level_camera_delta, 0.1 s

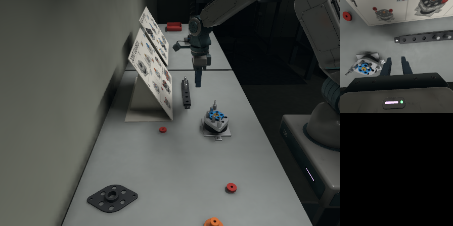R 109 439 898, 0 100 -1, 1 1 100, 27. Camera 563, -1 55 84, 100 1 0

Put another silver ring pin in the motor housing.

R487501555500500501500
